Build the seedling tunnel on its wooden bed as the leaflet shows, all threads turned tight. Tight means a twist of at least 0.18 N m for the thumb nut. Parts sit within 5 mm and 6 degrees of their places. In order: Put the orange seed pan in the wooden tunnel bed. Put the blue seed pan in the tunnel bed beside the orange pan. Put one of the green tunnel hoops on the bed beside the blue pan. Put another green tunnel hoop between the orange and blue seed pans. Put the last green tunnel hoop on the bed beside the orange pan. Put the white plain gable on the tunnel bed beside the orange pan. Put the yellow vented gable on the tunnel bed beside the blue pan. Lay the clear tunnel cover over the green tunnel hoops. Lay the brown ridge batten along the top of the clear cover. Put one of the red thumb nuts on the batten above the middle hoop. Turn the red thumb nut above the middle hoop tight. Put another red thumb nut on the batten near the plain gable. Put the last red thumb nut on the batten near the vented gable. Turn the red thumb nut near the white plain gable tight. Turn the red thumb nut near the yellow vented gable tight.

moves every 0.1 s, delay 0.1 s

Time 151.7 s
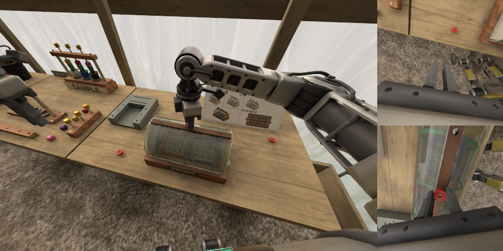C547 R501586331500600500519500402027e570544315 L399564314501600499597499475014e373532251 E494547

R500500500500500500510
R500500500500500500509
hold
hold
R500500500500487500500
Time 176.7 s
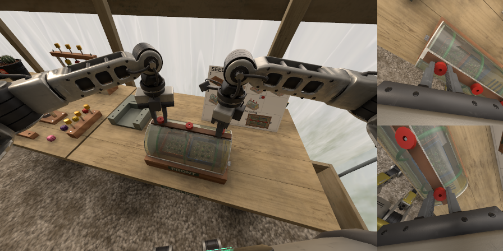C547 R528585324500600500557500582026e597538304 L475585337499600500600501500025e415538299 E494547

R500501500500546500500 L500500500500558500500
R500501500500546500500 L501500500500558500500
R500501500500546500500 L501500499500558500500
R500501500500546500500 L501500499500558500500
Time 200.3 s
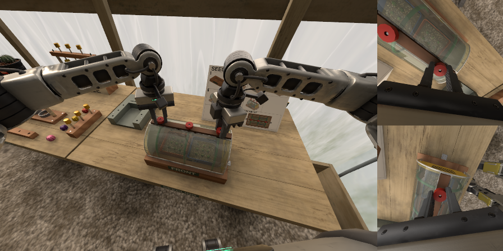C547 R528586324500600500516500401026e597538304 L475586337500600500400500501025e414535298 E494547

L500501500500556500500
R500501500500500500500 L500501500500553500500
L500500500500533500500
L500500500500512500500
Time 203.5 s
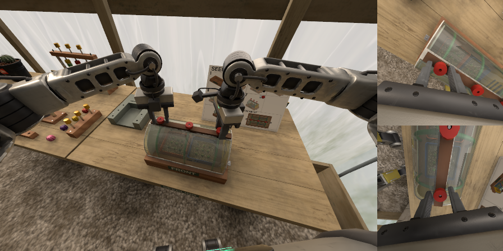C547 R528586324501600500480500598036e597537304 L475586337500600500597500522036e415540298 E494547

R501500500499444500500 L500500500500446500500
R500500500500443500500 L500500500500467500500
R500500500500443500500 L500500500500488500500
R500500500500444500500
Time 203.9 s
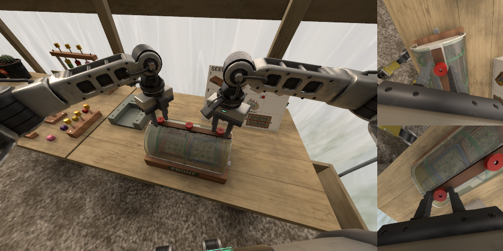C547 R528586324501600500413500550036e597537304 L475586337500600500566500575036e415541298 E494547

R500500500499444500500e501496500
R500500500499443500500
R500500500500443500500
R499500500500444500500
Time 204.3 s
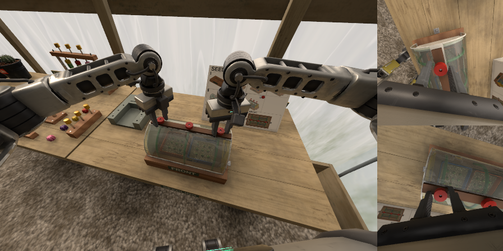C547 R528586324501600500405500468036e597536304 L475586337500600500566500575036e415541298 E494547

R500500500500448500485 L501500500500500500485
R500500500500467500500
R500500500500488500500 L500500500
hold
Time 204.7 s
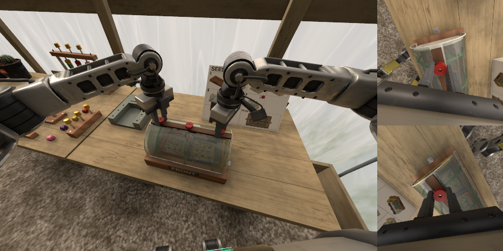C547 R528586324500600500440500420027e597536304 L475586337500600500566500575025e415541298 E494547

R500500500500504500493
R500500500500525500504 L500500500500500500495
R500500500500547500500
R500500500500557500500e500499500
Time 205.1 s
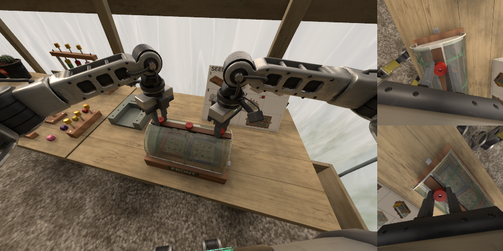C547 R528586324500600500422500437027e597536304 L475586337500600500566500575025e415541298 E494547

R500500500500559500500
R500500500500560500500
R500500500500560500500
R500500500500560500500
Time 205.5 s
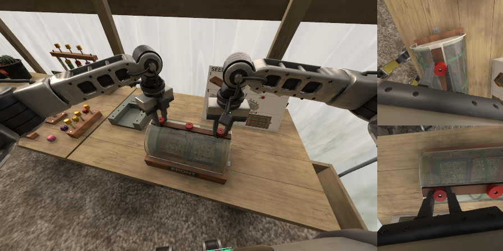C547 R528587324500600500402500520027e597537304 L475587337500600500566500575025e415541298 E494547

R500500500500560500500e501497500 L500500500500504500500
R500500500500559500500 L500500500500525500500e498495500
R500500500500559500500 L500500500500547500500
R500500500500560500500 L500500500500557500500
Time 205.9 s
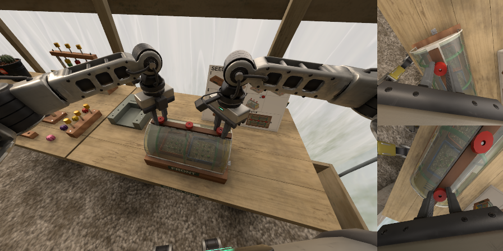C547 R528586324500600500454500589027e597536304 L475586337500600500583500556025e415540298 E494547

R500500500500560499500 L500500500500558500500
R500500500500560499500 L500500500500558500500
R500500500501560500500 L500500500500559500500
R500500500501559500500 L500500500500559500500
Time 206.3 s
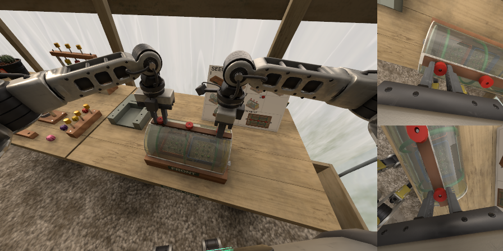C547 R528586324500600500541500591027e597537304 L475586337500600500596500473025e414538298 E494547

R500500500500559500500 L500500500500559500500
R500501500500560500500 L500500500500559500500
R500500500500560499500 L500500500500559500500
R500500500500560499500e499498501 L500500500500559500500
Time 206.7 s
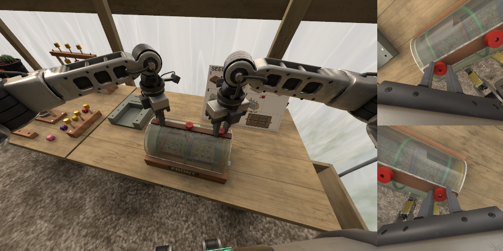C547 R528586324500600500599500515027e597538304 L475586337500600500530500405025e414537298 E494547

R500500500500560500500 L500500500500559500500
R501500499500559500500 L500501499500559500500
R501500499500559500500 L501501499500559500500
R500501500500560499500 L500501499500559501500
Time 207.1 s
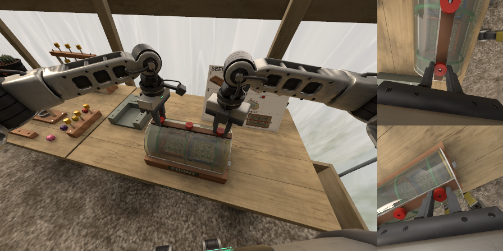C547 R528586324500600500581500441027e597538304 L475586337500600500455500411025e414536298 E494547

R500501500500556499500 L500501499500559501500
R500501500500535500500 L501501499500559500500
R500501500500513500500 L500501499499556500500
L500501499499536501500
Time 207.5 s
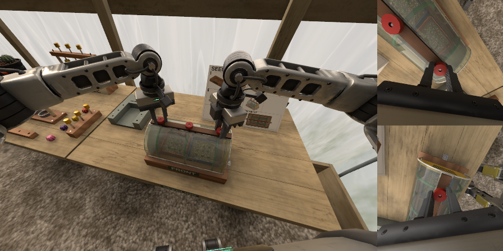C547 R528586324501600500530500405027e597539304 L475586337500600500403500476026e414535298 E494547

L500501500500514500500
hold
hold
R500500499500500500510
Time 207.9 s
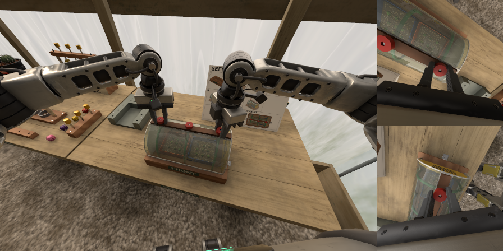C547 R528586324501600500529500404027e597539304 L475586337500600500400500497027e414535298 E494547

R500500499500500500509
hold
hold
R500500501500497500500
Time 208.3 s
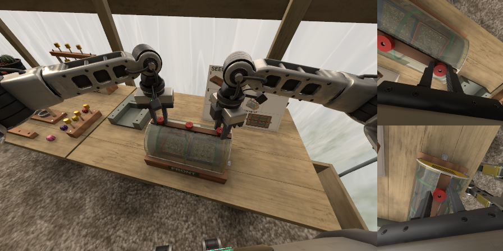C547 R528586324501600500529500404036e597539304 L475586337500600500400500497027e414535298 E494547

R500500501500479500500
R500500500500459500500e501495500
R500500500500449500500
R500500500500451500500
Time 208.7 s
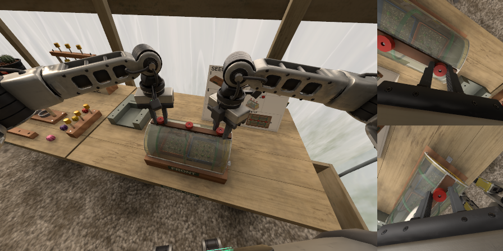C547 R528586324501600500565500424036e597538304 L475586337500600500400500497027e414535298 E494547

R500500500499470500500
R500500500500489500500
hold
R500500500500500500486
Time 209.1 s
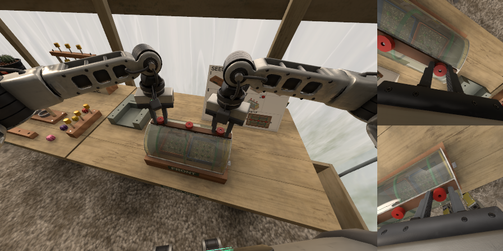C547 R528586324500600500588500453036e597538304 L475586337500600500400500497027e414535298 E494547

hold
hold
hold
R500500500500503500493
R500500500500515500504
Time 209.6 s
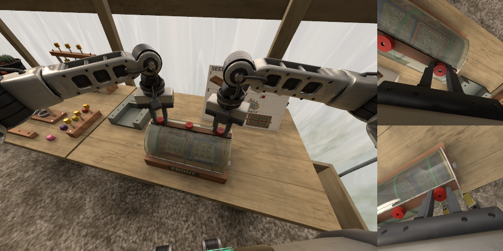C547 R528586324500600500588500453027e597538304 L475586337500600500400500497027e414535298 E494547

R500500500500528500500
R501500500500534500500
R501500500500534500500
R501500500500522500500
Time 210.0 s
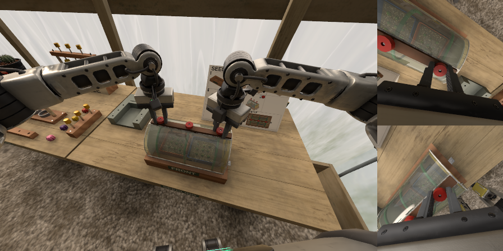C547 R528586324500600500563500422028e597538304 L475586337500600500400500497027e414535298 E494547

hold
hold
R500500499500518500500
R500500499500534500500
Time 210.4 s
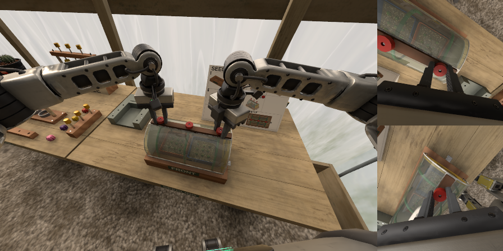C547 R528586324500600500543500410026e597539304 L475586337500600500400500497027e414535298 E494547

R501500499500525500500
R501500500499510500500
hold
R501500500500501499500
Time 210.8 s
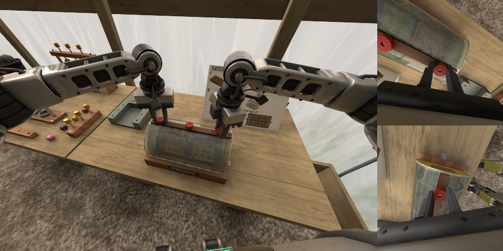C547 R528586324500600500523500403026e597539304 L475586337500600500400500497027e414535298 E494547

hold
hold
R501500499500501500510
hold
R500500500500500500500
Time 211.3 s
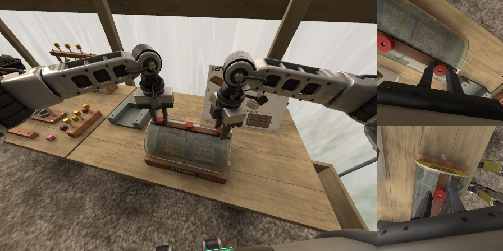C547 R528586324500600500522500402036e597539304 L475586337500600500400500497027e414535298 E494547

hold
R500500500500496500500
R500500500500478500500
R500500500500459500500e501495500
